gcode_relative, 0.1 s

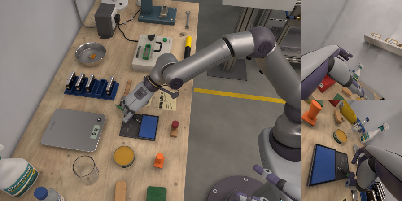R 664 -316 51, 23 -21 -95, 81 58 6, 8, tips 17 30 113, 25 73 114, 6 36 98, -11 31 88. L 437 87 318, 67 -72 -20, -72 -56 -40, 106, tips 17 12 136, 28 -115 137, 5 -116 138, -18 -116 134. Camera 680 214 847, -10 -59 -80, -99 16 0

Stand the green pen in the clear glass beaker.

T1 G91 G1 X-0.1 Y0.0 Z-8.0 A0.0 B0.0 C0.0 S8.4
